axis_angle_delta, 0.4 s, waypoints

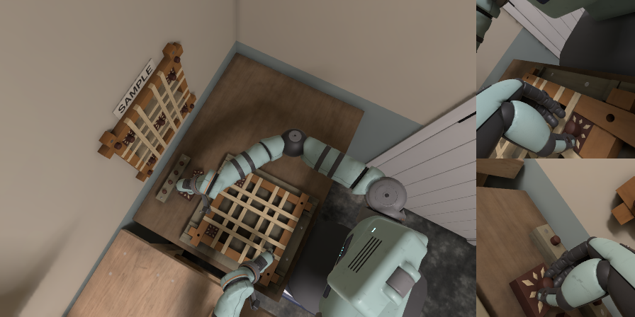R 657 7 36, 4 1 -100, 96 26 4, 11, tips 13 27 105, 18 52 106, 3 49 106. L 310 86 63, -2 -5 -100, 35 94 -5, 21, tips 12 -22 105, 18 -57 106, 3 -54 105. Base. Camera 410 89 1091, 13 -25 -96, -88 -48 0

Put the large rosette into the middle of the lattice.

right position: -0.2 0.0 1.9; gripper: 0.0; thumb: 0.0 0.3 0.0; index: 0.0 -0.2 0.0; middle: 0.0 -0.1 0.0
left position: 5.8 1.5 1.7; rotation: 0.03 0.03 1.00 11.8; gripper: 2.4; thumb: 0.1 0.0 -0.1; index: 0.0 -0.1 -0.1; middle: 0.0 -0.3 0.0
